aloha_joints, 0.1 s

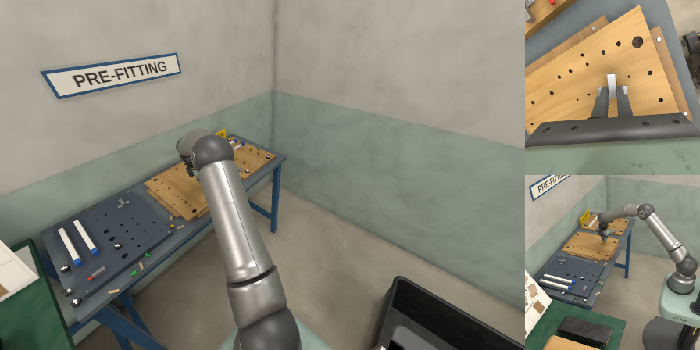R joints 29 51 11 69 -23 54 -78, 653 -296 48, 7 -22 -97, -92 36 -14, 13. Torso joints 471. Base. Camera -14 84 673, 49 -60 -63, -78 -63 0
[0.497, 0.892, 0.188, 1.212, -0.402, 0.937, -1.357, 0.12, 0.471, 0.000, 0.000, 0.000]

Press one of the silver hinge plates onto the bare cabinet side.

[0.595, 0.946, 0.252, 1.120, -0.427, 1.021, -1.668, 0.00, 0.471, 0.000, 0.000, 0.000]
